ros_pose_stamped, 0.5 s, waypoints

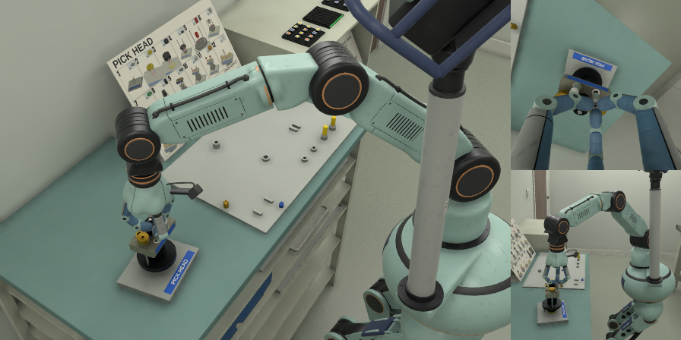R 344 513 173, 0 0 -100, -21 98 0, 7, tips 0 -12 132, 10 5 132, -10 5 132. Base. Camera -285 889 1041, 49 -52 -70, -72 -69 1
pose: {position: {x: 0.3437, y: 0.5128, z: 0.1727}, orientation: {x: 0.107, y: -0.994, z: -0.002, w: 0.001}}
gripper: {position: 0.0069}
thumb: {thumb_x: 0.0000, thumb_y: -0.0118, thumb_z: 0.1324}
index: {index_x: 0.0100, index_y: 0.0051, index_z: 0.1321}
middle: {middle_x: -0.0098, middle_y: 0.0055, middle_z: 0.1324}
base: {forward: 0.0000, left: 0.0000, turn_left: 0.000}

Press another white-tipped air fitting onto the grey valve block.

pose: {position: {x: 0.3433, y: 0.5130, z: 0.1659}, orientation: {x: 0.107, y: -0.994, z: 0.008, w: -0.001}}
gripper: {position: 0.0000}
thumb: {thumb_x: 0.0000, thumb_y: 0.0002, thumb_z: 0.1234}
index: {index_x: -0.0058, index_y: -0.0030, index_z: 0.1192}
middle: {middle_x: 0.0052, middle_y: -0.0045, middle_z: 0.1184}
base: {forward: 0.0001, left: -0.0002, turn_left: 0.000}
